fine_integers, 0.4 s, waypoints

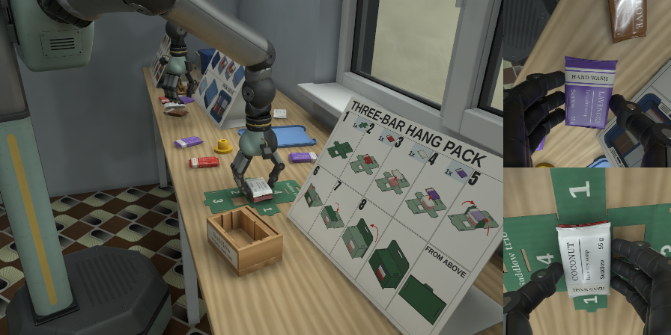R 369 -554 32, -1 0 -100, -96 28 1, 49, tips 0 -34 145, 23 33 147, 0 33 146, -23 32 146. L 441 48 99, 0 0 -100, 96 28 0, 45, tips 0 32 145, 23 -30 147, 0 -30 146, -23 -30 146. Base. Camera -143 -1328 515, 49 76 -43, 84 -54 0
36873,-55403,3230,18782,-25077,-60,4866,0,-3382,14485,2303,3265,14652,0,3254,14646,-2303,3244,14637,44105,4768,9926,-18821,-25132,56,4454,0,3198,14476,2303,-3031,14656,0,-3026,14647,-2303,-3016,14643,0,0,0

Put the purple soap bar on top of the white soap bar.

37044,-54588,1713,18777,-25072,-71,7015,0,-4613,14488,2303,4420,14652,0,4410,14645,-2303,4451,14636,44112,4754,9935,-18820,-25131,59,2971,0,1636,14105,2303,-2067,14464,0,-2155,14464,-2303,-2143,14462,1,0,0
